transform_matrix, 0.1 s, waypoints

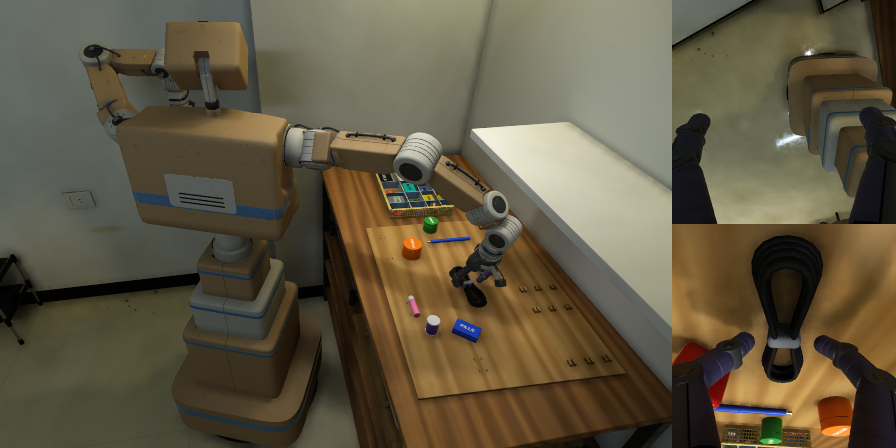R -55 -731 36, 26 14 -95, -46 89 0, 52, tips 0 -34 146, 0 34 147. L 306 270 165, 0 0 -100, 0 -100 0, 126, tips 0 75 146, 0 -74 147. Base. Camera -973 -532 882, 78 15 -60, 20 -98 1
right matrix: -0.847 -0.461 0.263 -0.055 -0.440 0.887 0.138 -0.731 -0.297 0.002 -0.955 0.036; gripper: 0.052; thumb: 0.000 -0.034 0.146; index: 0.000 0.034 0.147
left matrix: 1.000 0.003 -0.003 0.306 0.003 -1.000 -0.001 0.270 -0.003 0.001 -1.000 0.165; gripper: 0.126; thumb: 0.000 0.075 0.146; index: 0.000 -0.074 0.147
base: 0.000 0.000 0.000

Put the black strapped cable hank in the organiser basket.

right matrix: -0.848 -0.463 0.259 -0.055 -0.443 0.887 0.135 -0.732 -0.292 0.000 -0.956 0.031; gripper: 0.040; thumb: 0.000 -0.027 0.146; index: 0.000 0.028 0.147
left matrix: 1.000 0.003 -0.002 0.306 0.003 -1.000 -0.002 0.270 -0.002 0.002 -1.000 0.165
